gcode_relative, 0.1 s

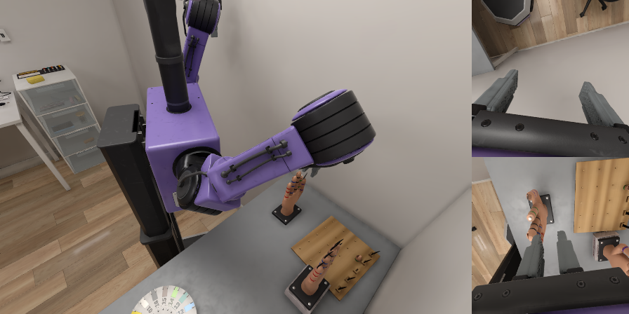R 450 -123 281, 0 0 -100, 43 -90 0, 24. L 249 501 597, 0 0 -100, 0 100 0, 94. Base. Camera 45 -566 816, 22 72 -66, 96 -28 1

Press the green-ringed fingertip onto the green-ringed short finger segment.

T1 G91 G1 X10.6 Y-20.1 Z-12.2 A0.1 B-0.1 C0.2 S23.5
